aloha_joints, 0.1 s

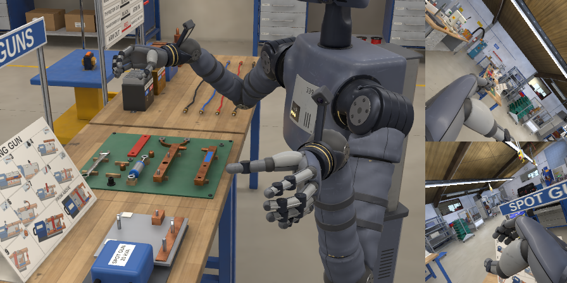R joints -6 53 28 137 62 -41 71, 479 -277 442, 55 78 -30, 82 -43 37, 43, tips 16 19 124, 21 77 125, 4 78 125, -12 78 122, -28 80 109. L joints 21 21 31 141 -6 -74 94, 462 488 501, 100 7 4, 8 -99 -11, 96, tips 15 12 123, 21 -106 124, 4 -106 125, -13 -107 122, -28 -104 102. Torso joints 774. Base. Camera 737 1124 872, -30 -86 -41, -95 33 -1
[0.358, 0.370, 0.534, 2.453, -0.102, -1.297, 1.639, 1.00, 0.015, 0.012, 0.123, 0.021, -0.106, 0.124, 0.004, -0.106, 0.125, -0.013, -0.107, 0.122, -0.028, -0.104, 0.102, -0.097, 0.922, 0.496, 2.384, 1.085, -0.723, 1.241, 0.45, 0.016, 0.019, 0.124, 0.021, 0.077, 0.125, 0.004, 0.078, 0.125, -0.012, 0.078, 0.122, -0.028, 0.080, 0.109, 0.774, 0.000, 0.000, 0.000]

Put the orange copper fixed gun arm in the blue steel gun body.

[0.359, 0.370, 0.533, 2.453, -0.104, -1.298, 1.639, 1.00, 0.015, 0.012, 0.123, 0.021, -0.106, 0.124, 0.004, -0.106, 0.125, -0.013, -0.107, 0.122, -0.028, -0.104, 0.102, -0.292, 0.927, 0.786, 2.383, 1.303, -0.798, 1.012, 0.39, 0.016, 0.020, 0.124, 0.021, 0.075, 0.125, 0.004, 0.076, 0.125, -0.012, 0.079, 0.122, -0.028, 0.080, 0.109, 0.774, 0.000, 0.000, 0.000]
